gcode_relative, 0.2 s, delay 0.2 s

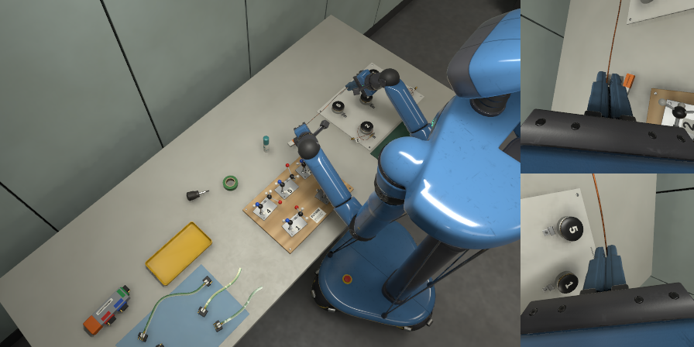R 536 -268 174, 67 0 -74, 74 0 67, 5. L 532 27 181, 55 -56 -61, -74 0 -67, 7. Base. Camera -49 814 1608, 35 -33 -88, -72 -70 -3

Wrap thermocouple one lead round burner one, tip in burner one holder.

T1 G91 G1 X0.3 Y0.1 Z0.5 A0.0 B0.0 C0.0 S0.5
T2 G91 G1 X0.0 Y0.0 Z0.0 A0.0 B0.0 C0.0 S0.0
M100 (base) -5.4 -19.4 0.0
